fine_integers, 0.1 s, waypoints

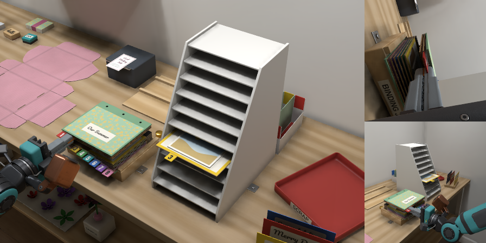R 692 -4 84, 99 -16 0, 0 0 100, 1. Base. Camera -3 -709 884, 69 37 -62, 46 -89 -2
69187,-407,8433,12854,10889,10876,83,0,0,0

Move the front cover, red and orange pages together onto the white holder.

67362,-99,10424,12884,10883,10888,15,20,2,0
